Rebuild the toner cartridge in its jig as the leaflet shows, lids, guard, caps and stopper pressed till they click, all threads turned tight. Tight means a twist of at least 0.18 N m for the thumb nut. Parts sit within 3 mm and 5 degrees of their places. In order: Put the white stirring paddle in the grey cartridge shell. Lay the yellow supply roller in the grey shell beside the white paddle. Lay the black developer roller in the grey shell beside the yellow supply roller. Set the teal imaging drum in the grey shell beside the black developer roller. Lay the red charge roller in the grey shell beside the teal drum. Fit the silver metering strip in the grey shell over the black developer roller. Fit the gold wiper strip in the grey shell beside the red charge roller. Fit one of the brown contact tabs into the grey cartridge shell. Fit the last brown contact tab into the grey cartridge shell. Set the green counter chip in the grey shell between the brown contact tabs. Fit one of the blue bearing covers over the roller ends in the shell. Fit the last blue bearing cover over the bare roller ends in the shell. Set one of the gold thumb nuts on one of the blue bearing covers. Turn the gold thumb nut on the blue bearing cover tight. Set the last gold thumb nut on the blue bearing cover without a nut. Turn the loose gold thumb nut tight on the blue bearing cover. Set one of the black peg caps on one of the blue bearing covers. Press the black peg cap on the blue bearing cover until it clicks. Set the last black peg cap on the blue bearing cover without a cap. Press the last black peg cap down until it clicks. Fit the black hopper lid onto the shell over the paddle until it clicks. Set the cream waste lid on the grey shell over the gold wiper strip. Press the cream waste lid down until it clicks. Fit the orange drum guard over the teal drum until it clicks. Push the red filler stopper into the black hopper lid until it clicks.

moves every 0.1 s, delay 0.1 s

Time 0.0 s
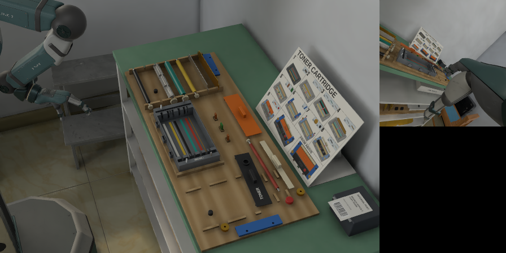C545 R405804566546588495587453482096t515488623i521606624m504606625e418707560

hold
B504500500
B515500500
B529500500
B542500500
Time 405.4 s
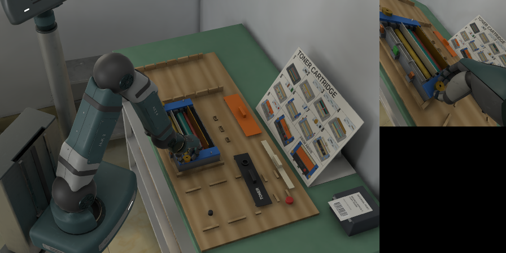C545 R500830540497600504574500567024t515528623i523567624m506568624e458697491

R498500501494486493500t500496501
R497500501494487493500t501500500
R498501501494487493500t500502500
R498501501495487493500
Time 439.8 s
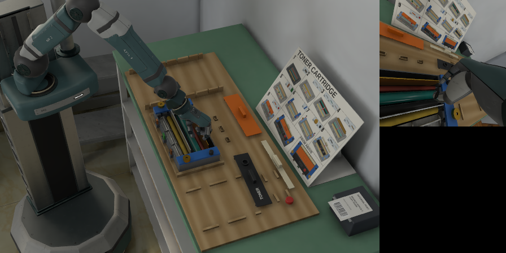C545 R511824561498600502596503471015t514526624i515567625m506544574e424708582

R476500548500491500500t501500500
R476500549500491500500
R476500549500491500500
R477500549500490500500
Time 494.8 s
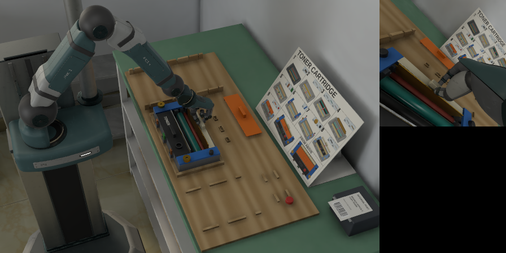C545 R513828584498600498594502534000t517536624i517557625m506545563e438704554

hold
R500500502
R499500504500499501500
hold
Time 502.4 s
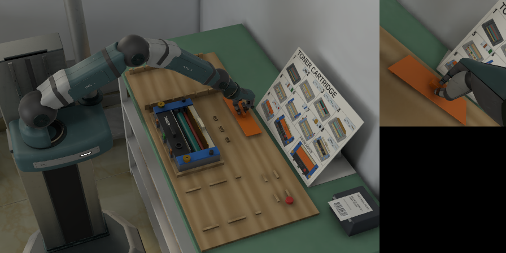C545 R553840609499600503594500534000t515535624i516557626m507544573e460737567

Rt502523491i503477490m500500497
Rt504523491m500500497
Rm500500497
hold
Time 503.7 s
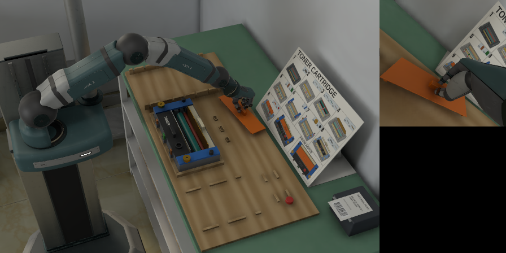C545 R553837609499600504594499534000t515535624i518556626m507545563e459736566

R471483483
R461482478499500500500
R457482475t506523491
R456483474
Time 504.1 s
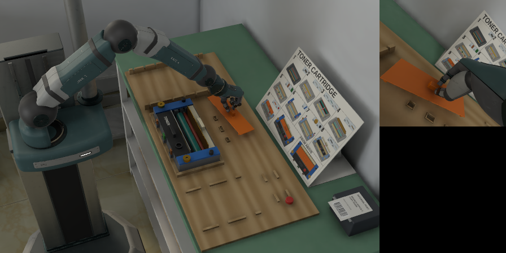C545 R539829601500600503594499533000t515535624i518556626m507545563e452722563

R456484474499501501500
R456483474
R455483474
R455485474498500501500
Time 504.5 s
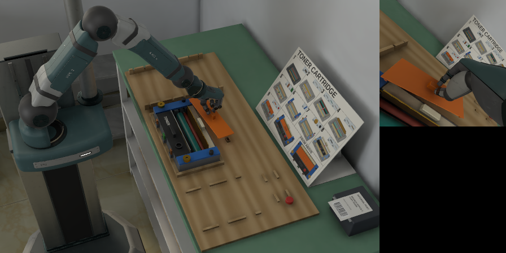C545 R523823592500600502595499532000t515535624i518556626m507545563e440706556

R458490475
R463497478499501501500
R477508486t506523491
R492515494
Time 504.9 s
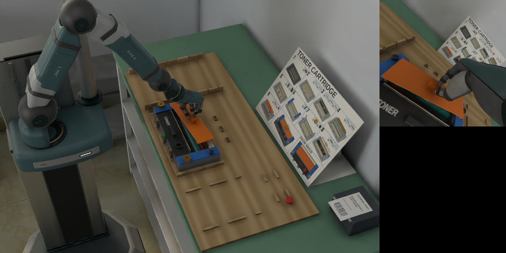C545 R503819580500600501595499531000t515535624i518556626m507545563e427697551

R499512499
hold
hold
R500499499
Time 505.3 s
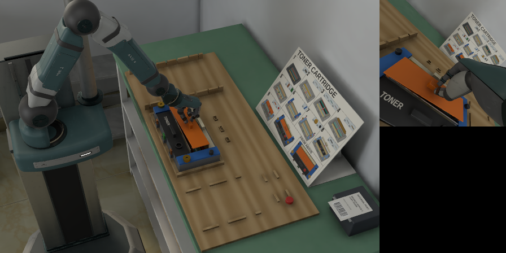C545 R502823580500600500595500531000t516535624i518556626m507545563e429698551

hold
hold
R500500499503502497500
R501500499505504494500
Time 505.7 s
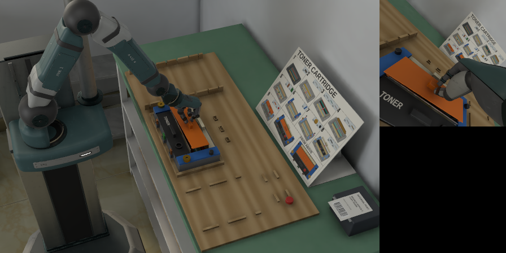C545 R503823580500600500595500531000t517535624i518556626m507545563e429698551

R501500499504503496500
Rt506523490
hold
hold
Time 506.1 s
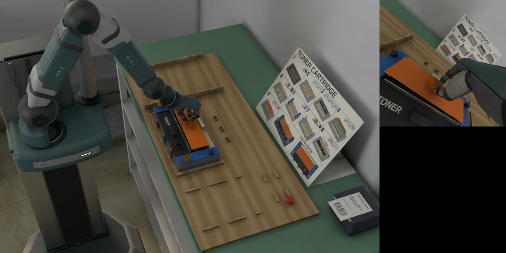C545 R503823580505600505596494527000t517535624i518556626m507545563e430698551

hold
R499500500499497498500
R498499500497495496500
hold
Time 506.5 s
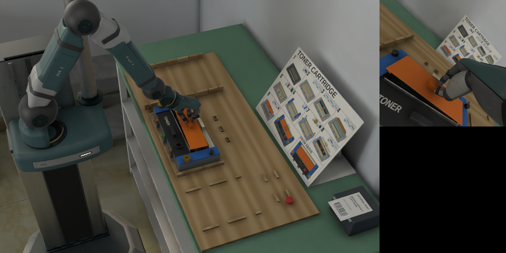C545 R503823580507600504595492530000t518536624i518556626m507545563e430698551

R499500499499499499500
hold
R500500500t502522492i502476489
hold
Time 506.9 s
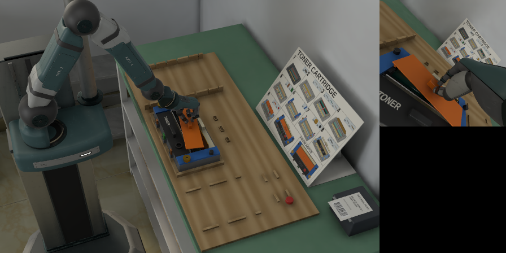C545 R503823579509600502594491532000t520536624i518556626m507545563e429698551

R500498500
R500494500
R499489502
R496487509500498500500
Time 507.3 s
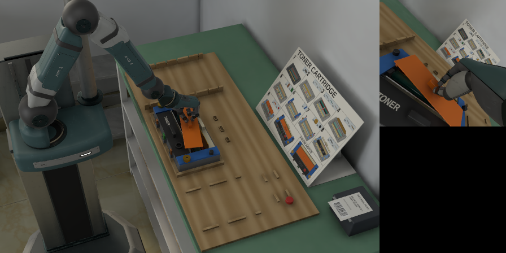C545 R503822579509600503594491532000t520535624i517556626m507545563e429697551

R492488519500495500500
R488491531499492500500
R486495539499490500500
R487496535500491500500t500522491i503477489
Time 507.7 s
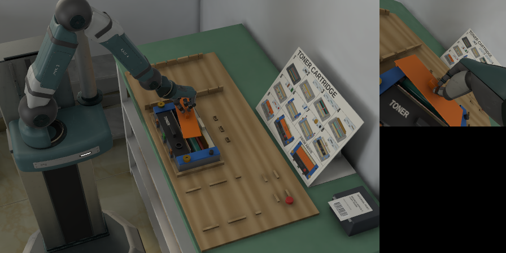C545 R499817589508600503591491541000t520535624i517556626m507545563e424695552

R490497526500494500500
R494498514500496500500
hold
R499500502
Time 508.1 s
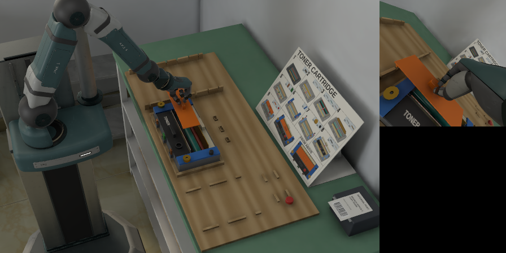C545 R496816598508600503587491548000t519535624i517556626m507545563e422695555

R500500501501500500500
hold
B501500500
B510500500
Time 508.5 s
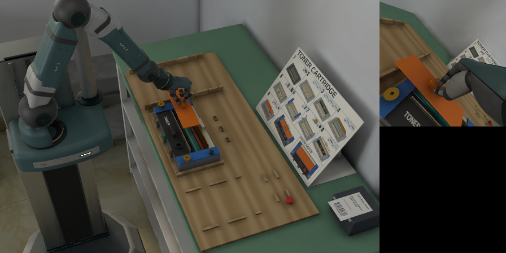C545 R496816598509600503587491548000t519535624i517556626m507545563e422695555

B524500500
B539500499
Rt500522492 B548500499
B550500499
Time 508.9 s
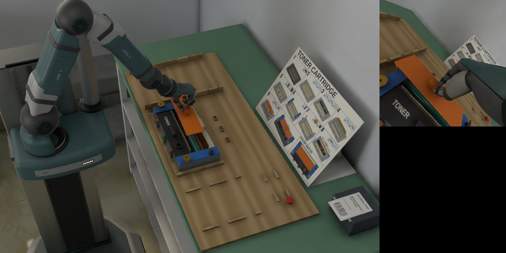C545 R500817587509600503588491548000t519535624i517556626m507545563e426695547

R499499501 B543500500
B530500500
B514500500
hold
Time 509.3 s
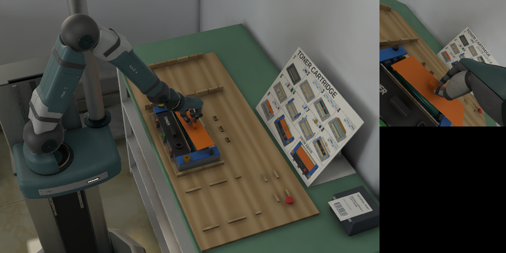C545 R506816571508600503588491548000t517535625i517556626m507545563e432695530

hold
hold
R501500498500500500500t501523491
hold
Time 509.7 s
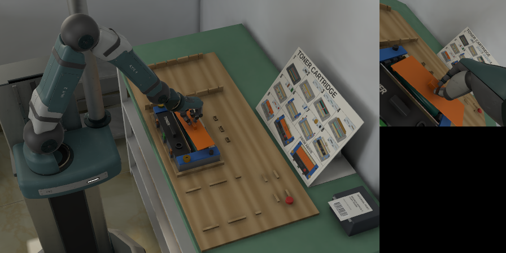C545 R506816571508600503588491548000t517535625i517556625m507545563e432695529

hold
hold
hold
R502499494500503503500
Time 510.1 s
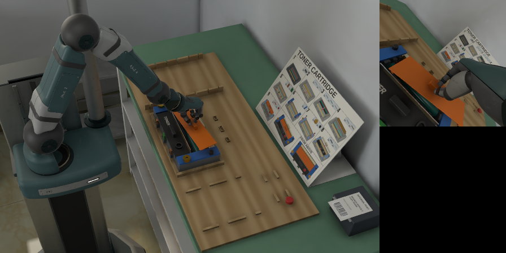C545 R506816571509600503588491548000t516535625i517556625m507545563e432695529

R505499489500507507500
R506500487500507508500
R505500488500506507500
R503499493500504504500
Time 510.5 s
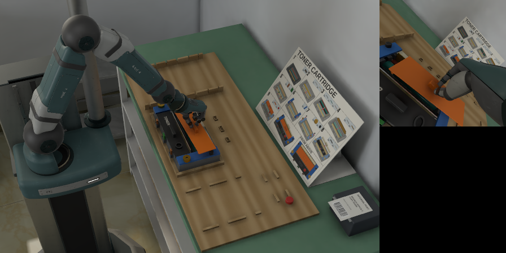C545 R507816568501600503591498541000t516535625i517556625m507545563e433695528

R501499497
hold
hold
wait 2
B496500500
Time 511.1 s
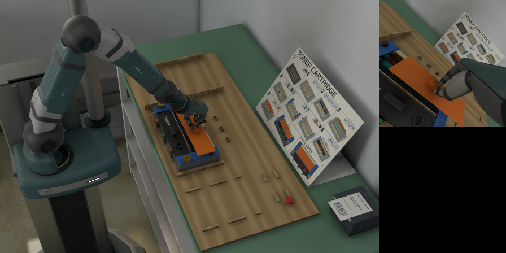C545 R508816566497600503593501538000t516535625i517556625m507545563e433695527

B483500500
B469500500
B463500500
B468500500
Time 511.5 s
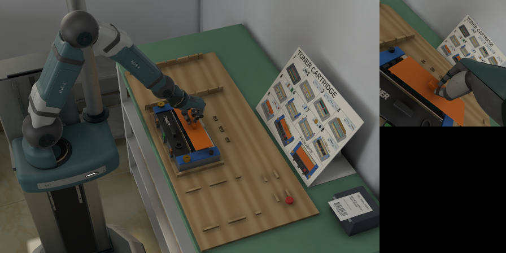C545 R505816575498600503593501538000t516535625i517556625m507545563e431695534

B483500500
hold
hold
R501507497 B500500500
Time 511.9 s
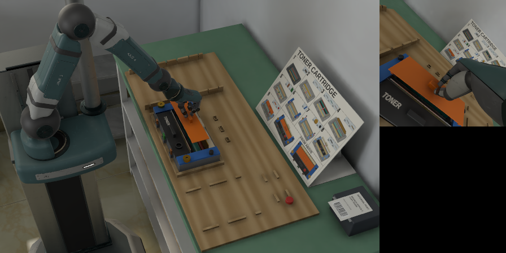C545 R502816581498600502593501538000t516535625i517556625m507545563e428695541

R501514496
R501515496500501500500
R501510497
R499505499
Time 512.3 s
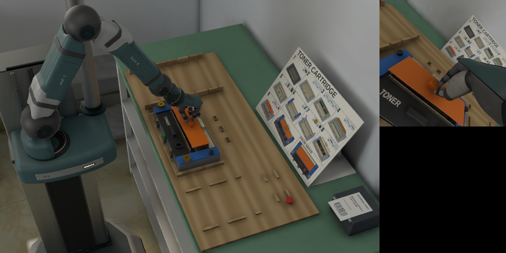C545 R503821579498600502593501537000t516535625i517556625m507545563e431697542

hold
R500500500
hold
hold
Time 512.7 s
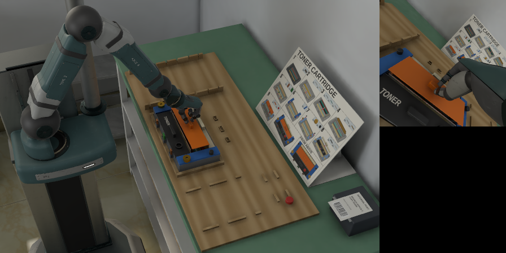C545 R503822579498600502593501537000t516535625i517556625m507545563e432698543

R500499501500499500500
R500499502
hold
hold
hold
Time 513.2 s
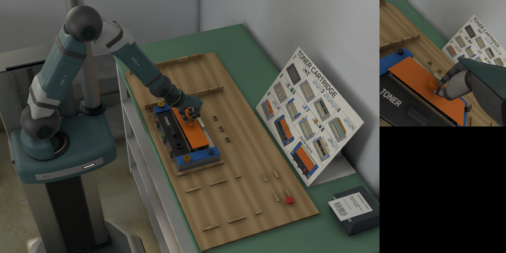C545 R503822579498600502593501537000t516535625i517556625m507545563e432698543

R499501500
R499503500
R499504500
R499505500
R499505500500500499500
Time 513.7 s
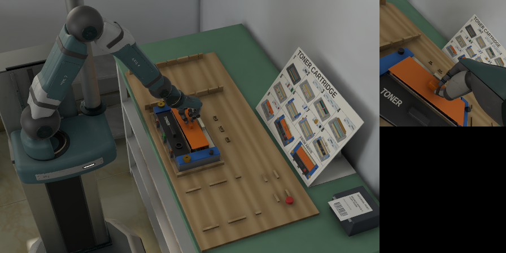C545 R503823579498600502593501537000t516535625i517556625m507545563e433698543

R499507500
R499509500500500500500
R500500500
hold
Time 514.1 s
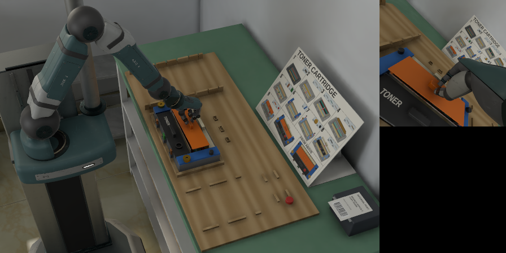C545 R503824580499600503593500538000t516535625i517555625m507545563e433698544

R500501500
hold
hold
hold
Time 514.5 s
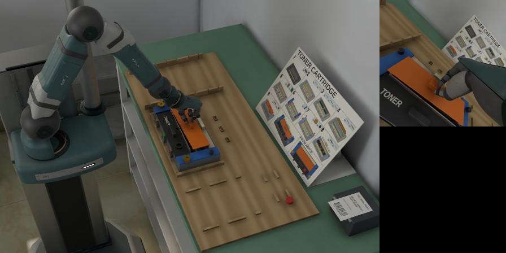C545 R503823580499600503593500538000t516535625i517556625m507545563e433698543

R498501499
R497501499
hold
hold
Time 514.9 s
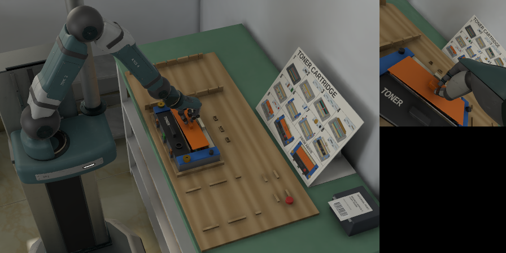C545 R502824580499600503593500538000t516535625i517556625m507545563e433698543

R501501500
R503501501
hold
hold
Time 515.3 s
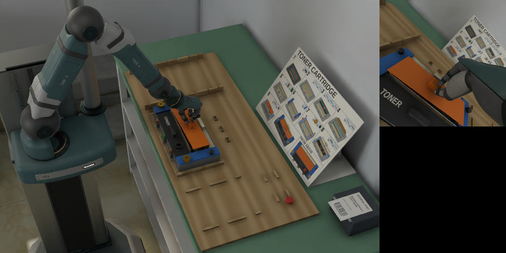C545 R503824580499600503593500538000t516535625i517556625m507545563e433698544

hold
R498501499
hold
hold
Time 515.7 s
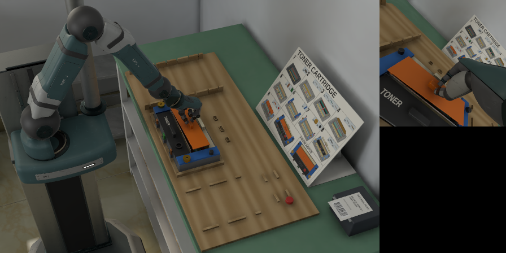C545 R503824580499600503593500538000t516535625i517556625m507545563e433698544

hold
R500502500
R500504500
R499506500
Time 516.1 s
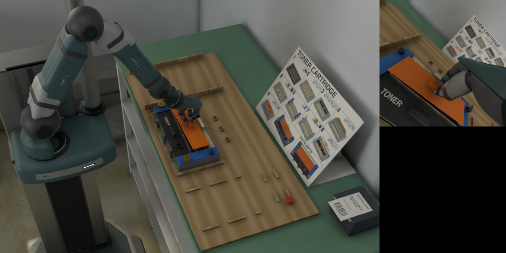C545 R503824580499600503593500538000t516535625i517556625m507545563e433698544

R499508500
R498510500
R500500500
hold
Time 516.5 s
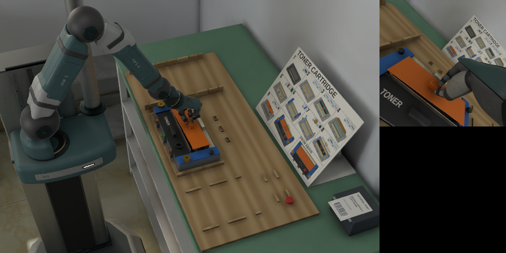C545 R503824580499600503593500538000t515535624i517556625m507545563e434699544

R500501500
hold
hold
hold
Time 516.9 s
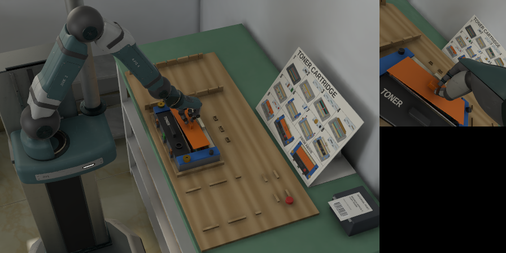C545 R503824580499600503593500538000t516535624i517556625m507545563e433698544

Rt501513495i502487495
R499501499t500501500i500499500
Rt500498500i500502500
Rt500496500i499504500
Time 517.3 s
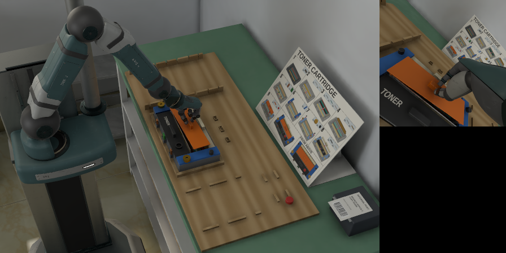C545 R503824580499600503593500538002t515533625i517557626m507545563e433698544

Rt500496500i499504500
hold
Rt500500499i500502500m500499504
Rt500501500
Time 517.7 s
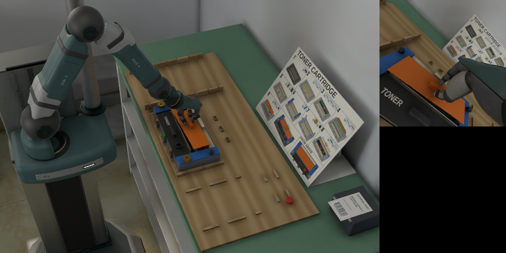C545 R503824580499600503593500538008t515530625i516561626m507545563e433698544

R500500500i500501500m500498505
R500501500i499501500m500500506
R500503500
R500504500m500501504
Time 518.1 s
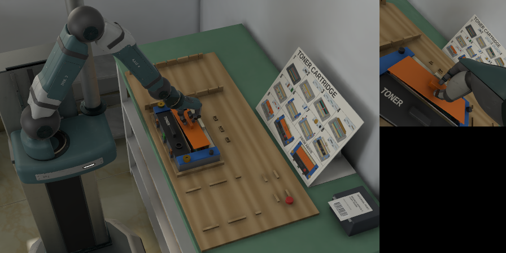C545 R503824580499600503593500538006t515531625i516562626m507543569e433698544

R500504500
Rm499500502
hold
Rt500506500i501494500m500500501
Rm500500501
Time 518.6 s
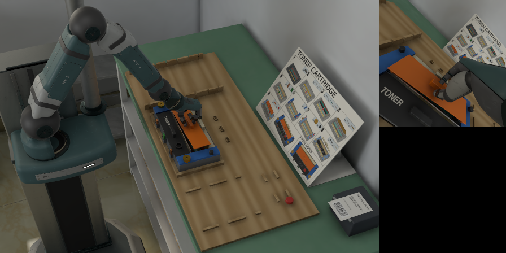C545 R503826580498600503593500538007t515531625i515562626m506544573e434699544

Rt500506500i501493500
Rt500503499i500496499
Rt501510496i502489496m500500498
Rt501518493i503482492m500500497
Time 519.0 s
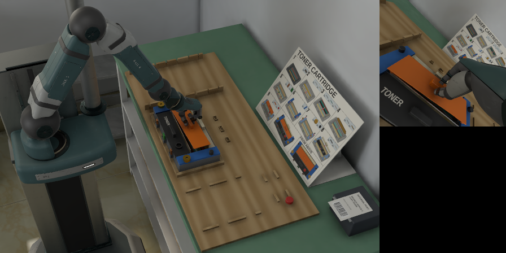C545 R503825580499600503593500538001t515535625i516558627m506544574e434699544

Rt502521492i504481491m500500497
Ri503481492m500500497
Rm500500497
Rm500500497
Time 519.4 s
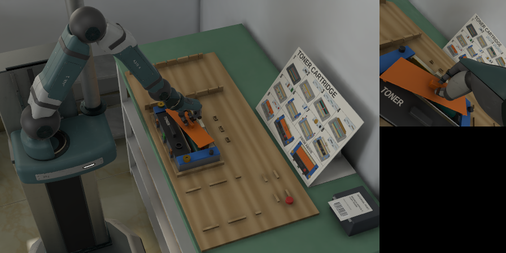C545 R503826580499600503593500538000t514536624i518556625m506544571e434699544

Rm500500497
hold
Rt504520492m500500497
hold
